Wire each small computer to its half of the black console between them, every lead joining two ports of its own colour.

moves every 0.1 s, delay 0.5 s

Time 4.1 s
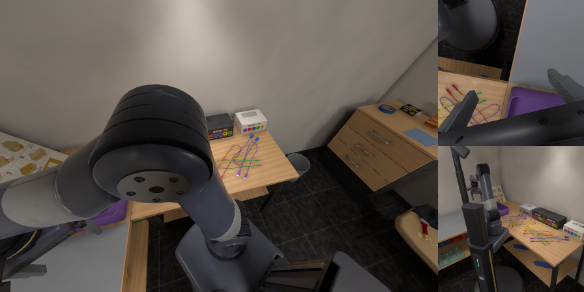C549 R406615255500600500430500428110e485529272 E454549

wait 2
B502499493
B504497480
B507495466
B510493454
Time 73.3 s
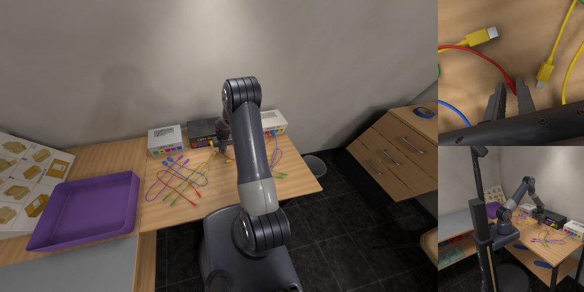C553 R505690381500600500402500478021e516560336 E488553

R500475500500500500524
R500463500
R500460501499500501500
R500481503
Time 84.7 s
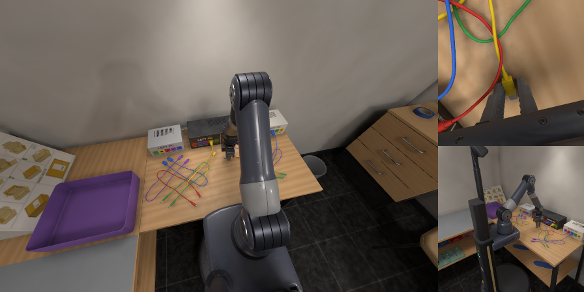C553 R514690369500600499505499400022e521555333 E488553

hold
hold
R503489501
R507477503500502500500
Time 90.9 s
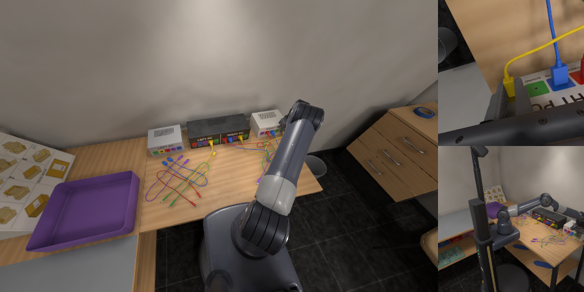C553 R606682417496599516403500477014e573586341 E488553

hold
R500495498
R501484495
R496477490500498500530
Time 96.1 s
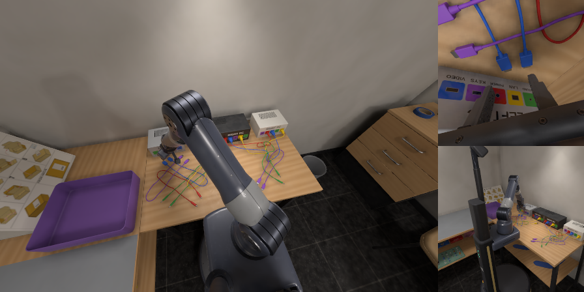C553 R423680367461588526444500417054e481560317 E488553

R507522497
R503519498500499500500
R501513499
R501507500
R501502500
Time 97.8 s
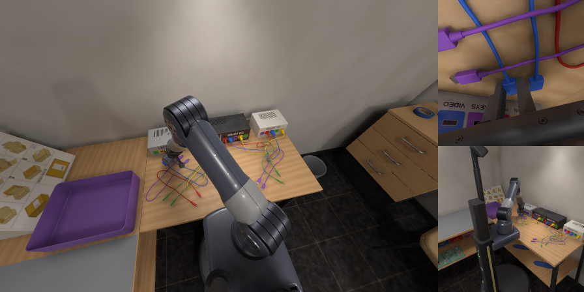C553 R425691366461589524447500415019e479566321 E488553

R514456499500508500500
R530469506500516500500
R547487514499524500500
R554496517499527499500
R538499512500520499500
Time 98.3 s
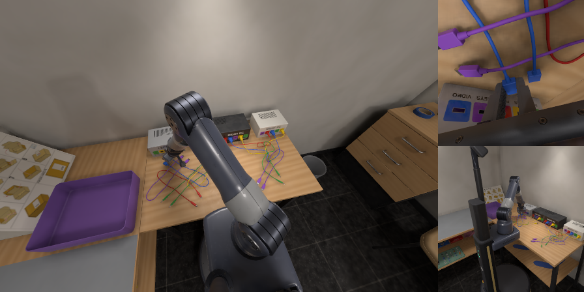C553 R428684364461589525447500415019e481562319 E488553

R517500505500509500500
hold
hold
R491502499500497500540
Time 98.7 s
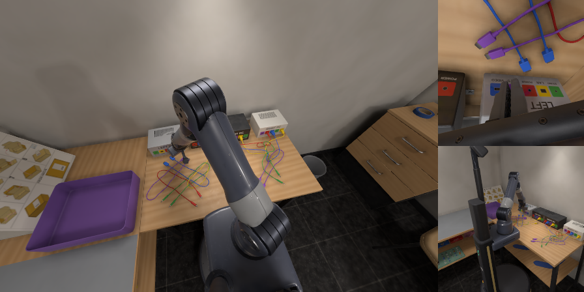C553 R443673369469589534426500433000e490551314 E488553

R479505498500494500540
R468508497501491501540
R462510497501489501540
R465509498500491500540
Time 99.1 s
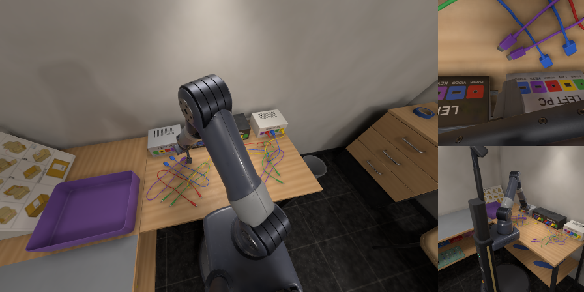C553 R449673371474589537418500443000e493549315 E488553

R473507498500495500540
R482505498
R488503498500499501500
R494500499
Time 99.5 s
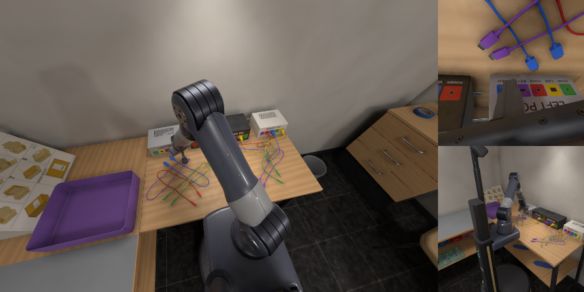C553 R439676370470589535424500435000e489553315 E488553

hold
hold
hold
R504510498501498500491
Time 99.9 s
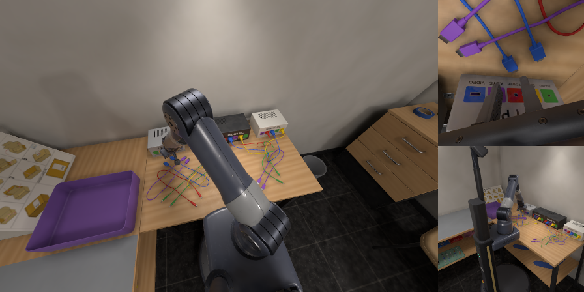C553 R428680369468589533429500430035e482558316 E488553

R506521496501497500500
R504523496500498500500
R502518498500499500500
R501512500
R501508500
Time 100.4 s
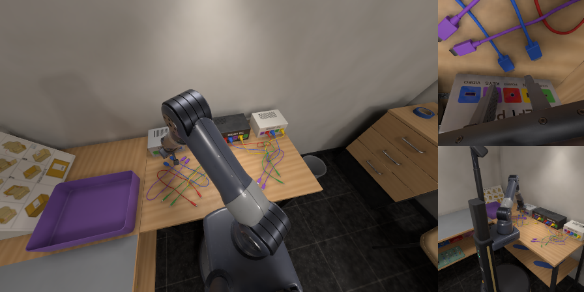C553 R427680369467589532429500430043e481559316 E488553

R501503500
hold
hold
hold
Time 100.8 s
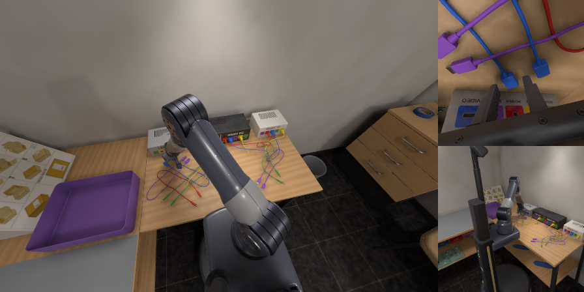C553 R428689368467589532431500427034e479564319 E488553

R501501499500500500466
hold
hold
hold
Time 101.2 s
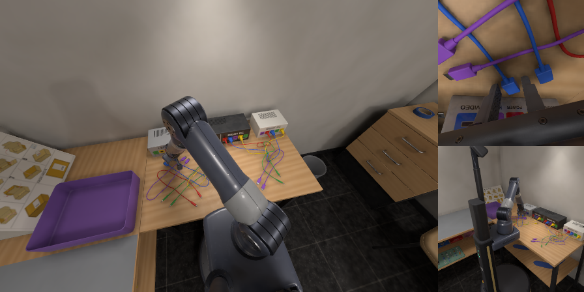C553 R428691368466589532431500427034e478566320 E488553

hold
hold
hold
hold
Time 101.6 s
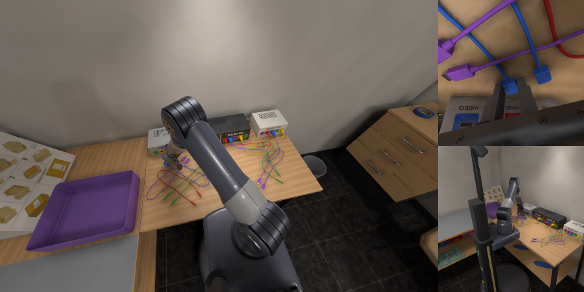C553 R427691368466589532431500427020e478566320 E488553

R503489501
R504476501500502500500
R509463502500508500500
R518459504500514500500
R534469507500517500500
R547484510500518500500
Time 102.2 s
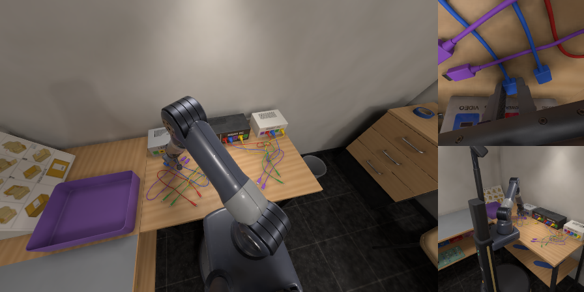C553 R428691368466589532431500427019e478566320 E488553

R553494511500518500500
R555498511500518499500
R554500510500518499500
R552501511501517500500
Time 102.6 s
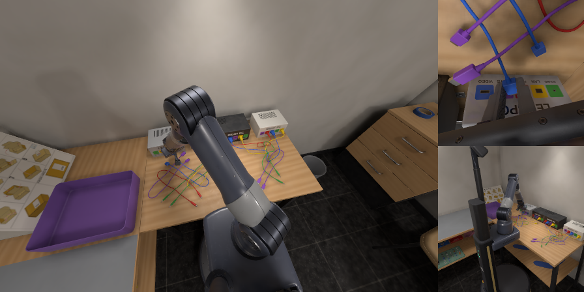C553 R433675370471588536422500438019e484556315 E488553

R540505512501513500500
R528510512500509500500
R513511510
R504510507
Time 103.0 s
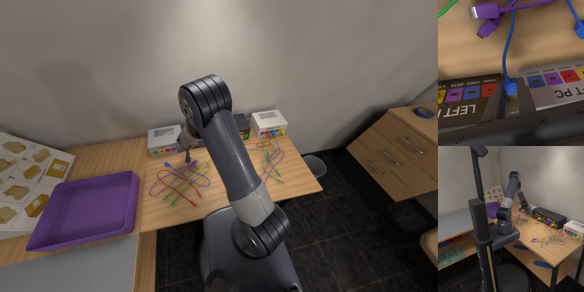C553 R457673375482589543408500462019e493549315 E488553

R500505503
hold
hold
hold
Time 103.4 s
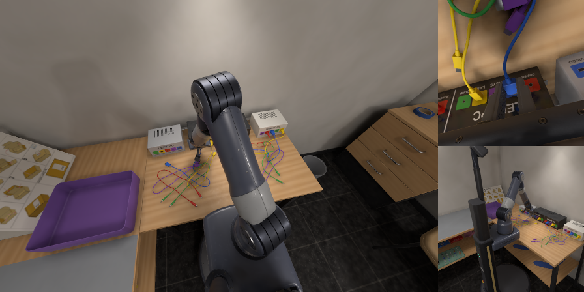C553 R472677380490589545402500478019e499549319 E488553

hold
hold
R500500499
hold
hold
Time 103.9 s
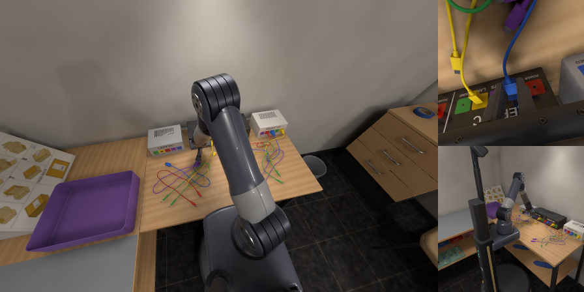C553 R472679381490589545402500478019e499552322 E488553

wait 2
R501500500
R501502501
R500503502
R500503502499500500500
R501503502
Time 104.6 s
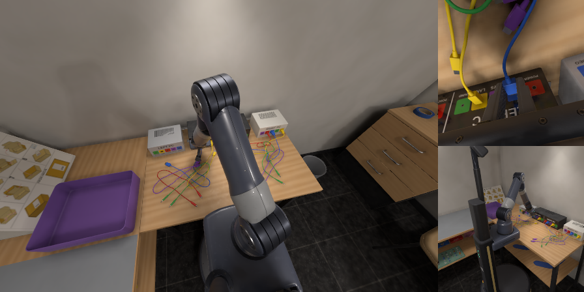C553 R472679381490589545402500478019e498552322 E488553

R501503502
R500502503
R500500503
R500499504
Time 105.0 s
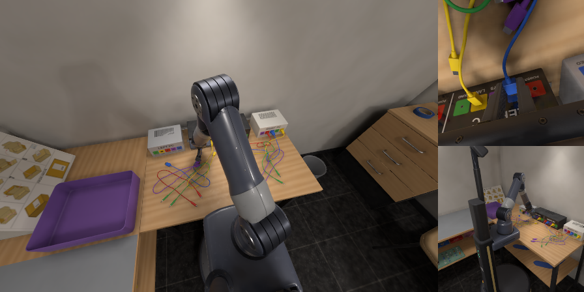C553 R471680382490589545402500478019e498553322 E488553

R500499504
R500500504
R500500504
R500500505
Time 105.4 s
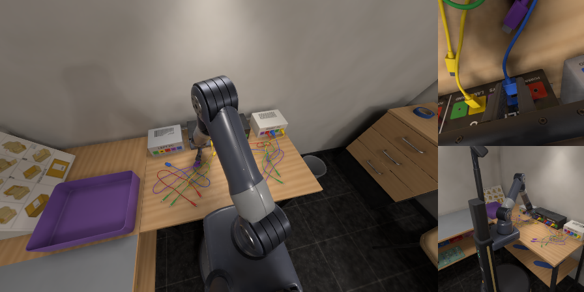C553 R471681383490589544402500478019e498554324 E488553

R499500506
R499500508500500500500
R499500509
R499500508
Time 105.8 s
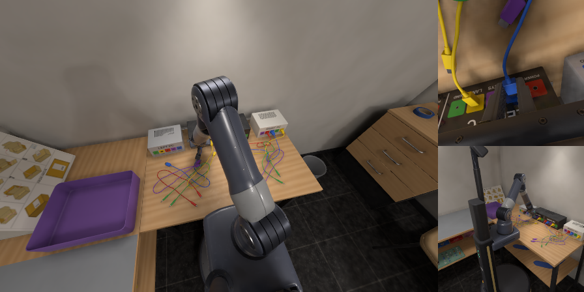C553 R471681385490589544402500478019e498555324 E488553

R499500509
R498500511
R501500501500500500500
R500500501501500501500
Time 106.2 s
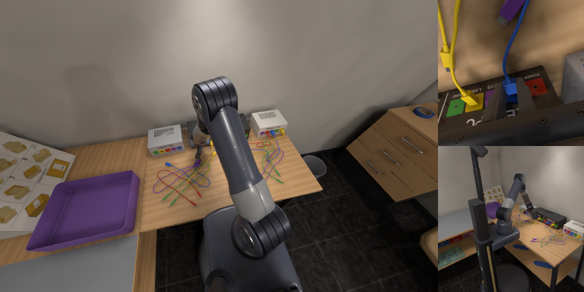C553 R471681386490589544402500478019e498555325 E488553

hold
hold
hold
hold
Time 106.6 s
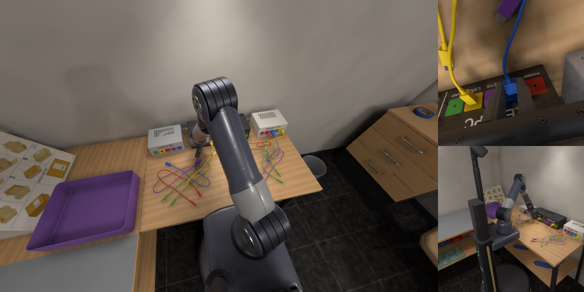C553 R470681387491590543402500478019e498556326 E488553

R501500501501500500510
hold
R501500499
hold
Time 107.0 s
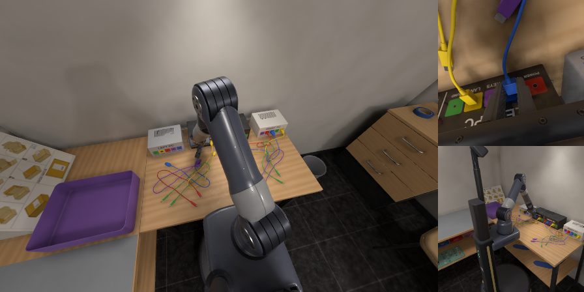C553 R470681386490590543402500478019e498555325 E488553

R501497498
R501489497500499500500
R500480494499498500525
R492480486496492499500
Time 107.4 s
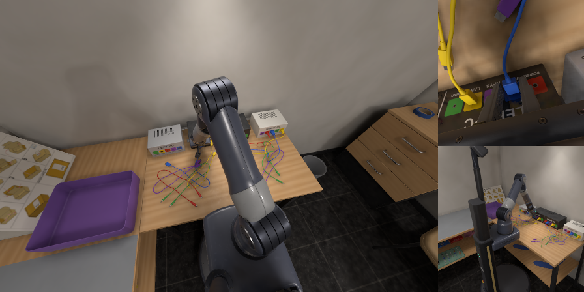C553 R471681386490589544402500478029e498555325 E488553

R482484479493485498500
R470490476491481497500
R459495476490478496500
R455500477490477494500
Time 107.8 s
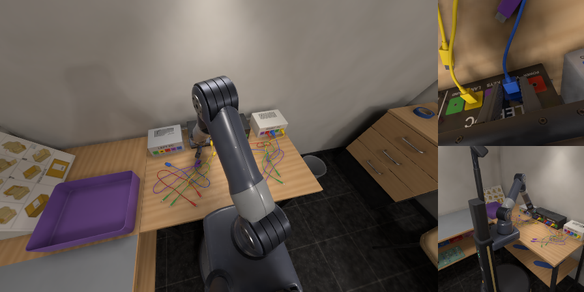C553 R471679386490589544403500478029e498554324 E488553

R454501478490477494500
R454500478491477493500
R456500478492477492500
R457501478493477492500
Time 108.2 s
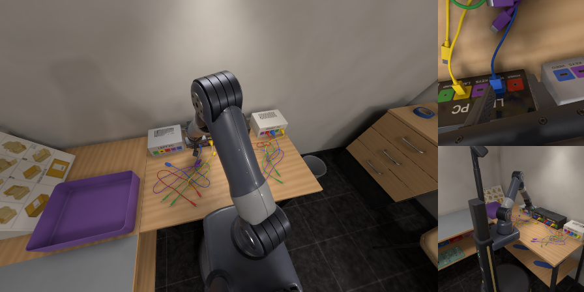C553 R463672378485593533409500459054e498549318 E488553

R459503480493478492500
R466508484495482493500
R480515490497489495500
R491517495499494498500
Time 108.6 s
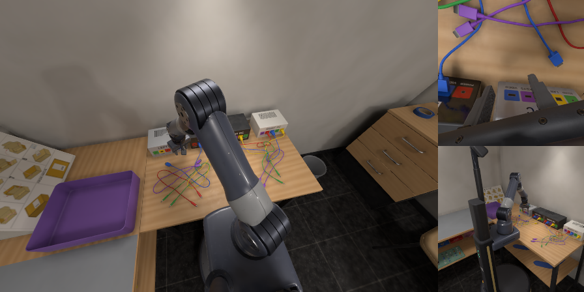C553 R442673368487598514428500430054e489553316 E488553

R497514498
R500508499
hold
hold
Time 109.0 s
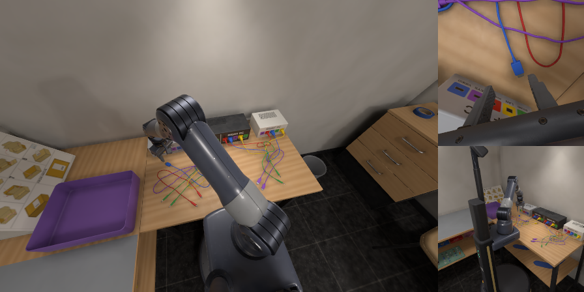C553 R425675359497600502454500411054e477563315 E488553

R502501499500500500476
R506510497
R510519495499499499500
R508521496
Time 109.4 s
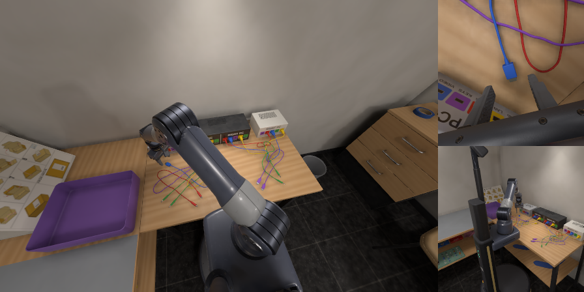C553 R422681358499600501459500409054e473568316 E488553

R502518498
R501513499
R501507500
R501503500
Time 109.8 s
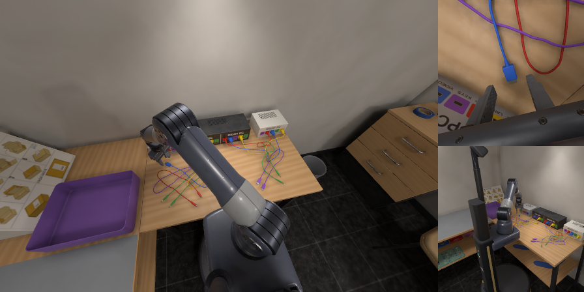C553 R423683358499600501459500409044e473569317 E488553

hold
R501500499500500500470
hold
hold
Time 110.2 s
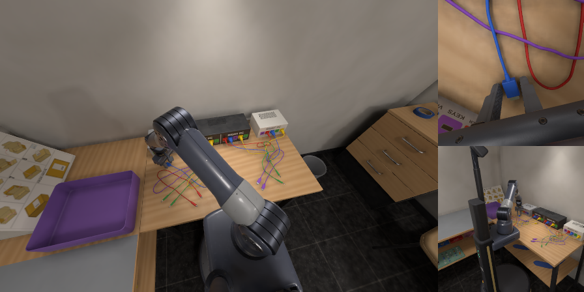C553 R424691357500600499460500408030e471573318 E488553

hold
hold
hold
R502490500
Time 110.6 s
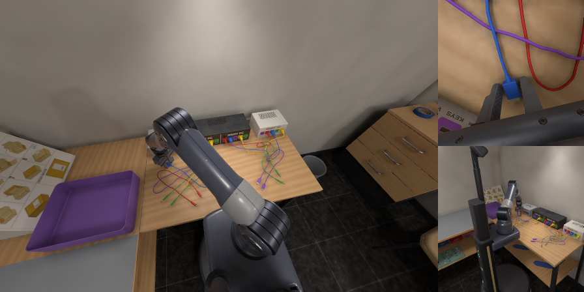C553 R424692357500600500460500408027e471574319 E488553

R504480501500502500500
R506471503501514501500
R508468505501528501500
R514469508500534500500
R520475510500536500500
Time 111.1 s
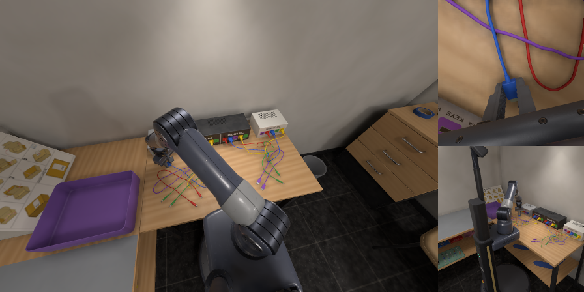C553 R424692357500600500460500408019e471574318 E488553

R526485513501536500500
R529493515501534500500
R526500515501526500500
R519503514501514500500
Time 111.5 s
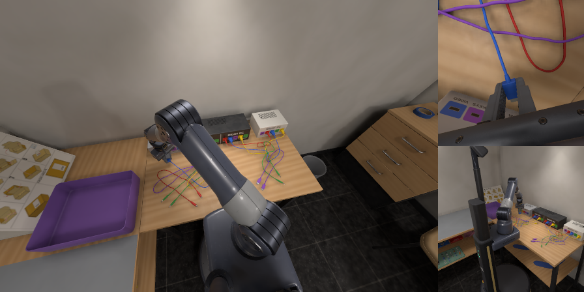C553 R427680359499600501436500423019e475566317 E488553

R510506512500506500500
R503505509
R500503504
R500500501
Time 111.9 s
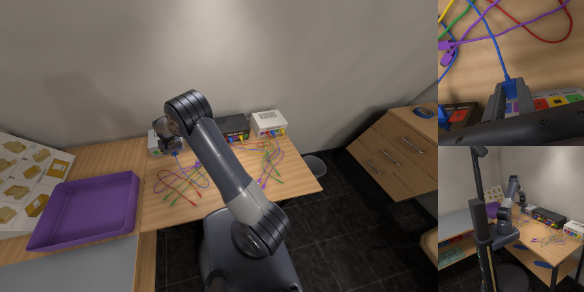C553 R438674365500600501406500466019e482560318 E488553

hold
hold
hold
R501501501501500501500
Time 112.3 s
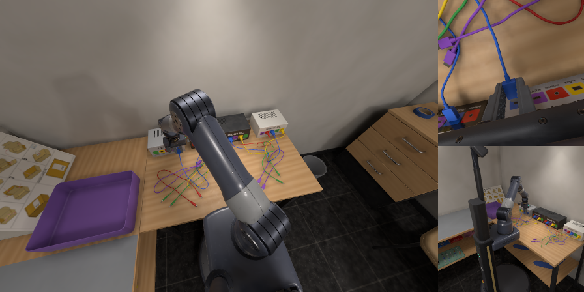C553 R441677370500600501403500474019e484562321 E488553

R501503502
R501504503502500500500
R500504503
R500504502501501501500
R501504502501501501500
R501504502502500501500
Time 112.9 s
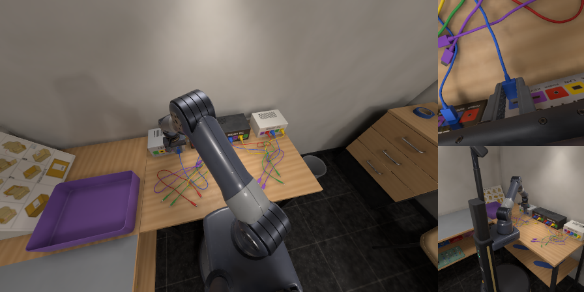C553 R441677370499600502404500474019e484562322 E488553

R501504502
R501503502501500500500
R500503503501500500500
R500501503501500501500
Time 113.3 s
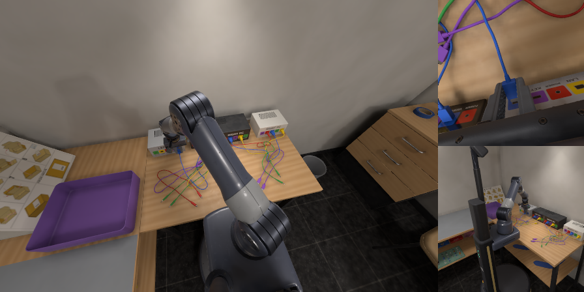C553 R441679372499600504403500474019e483564322 E488553

R500500504
R500499504
R500499504
R500499504
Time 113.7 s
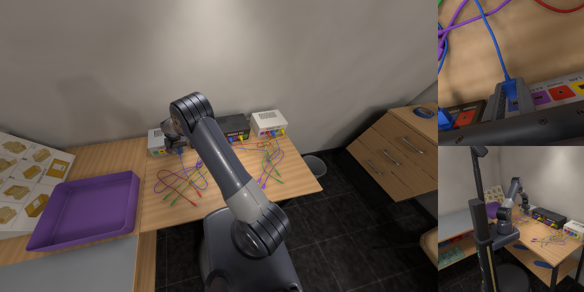C553 R441681373498600506403500475019e483565323 E488553

R500498504
R499498505501500500500
R499498507
R499498507
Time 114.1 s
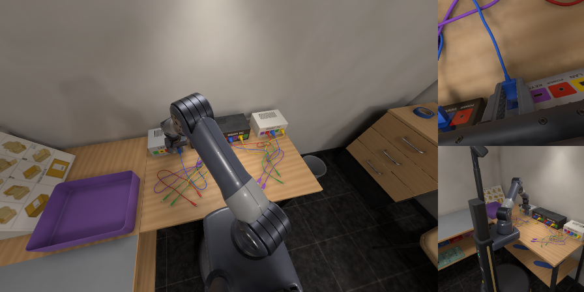C553 R440682375498600507403499475019e482566324 E488553

R499498508
R499498508
R498498509
R498498510
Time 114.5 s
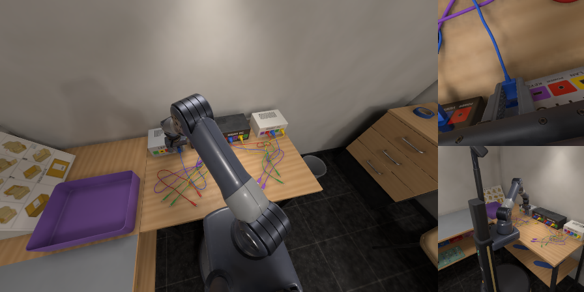C553 R440682376498600506403500474019e482567325 E488553

R497498511
R497498511
R500499500501500501500
hold
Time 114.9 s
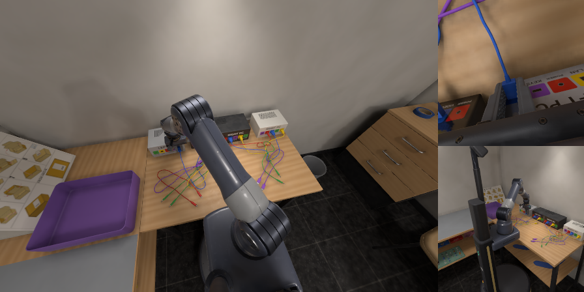C553 R439682377499600506403500474019e482569326 E488553

hold
hold
hold
hold
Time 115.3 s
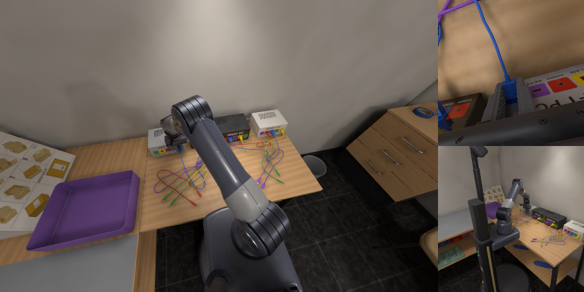C553 R439682378499600505404501474019e482569327 E488553

R499498500502501501510
R500498500
hold
R502497499
R502489497500501500500
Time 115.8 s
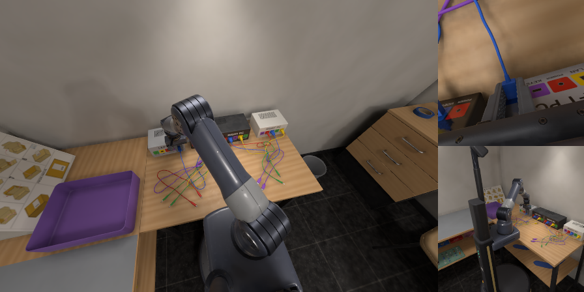C553 R440682378499600506404500474019e482569326 E488553

R503480494500504500521
R508478488499517500500
R513482482499532500500
R520488480499538500500
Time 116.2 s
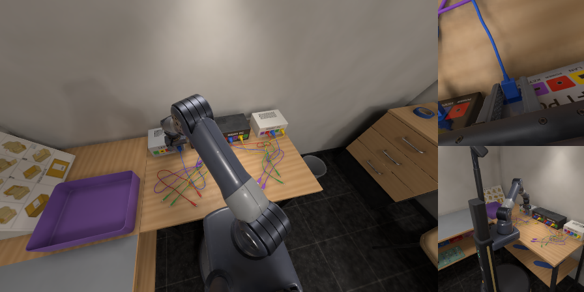C553 R439682378498600507403500475029e482568325 E488553

R525493481499539501500
R528497483499539501500
R528499483499539501500
R528499483499538501500
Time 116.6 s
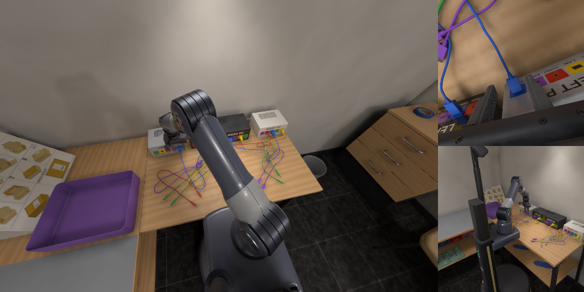C553 R442675374499600507400500493050e484563322 E488553

R528499483499539501500
R527502483499539501500
R526505485499538501500
R521511488499536501500
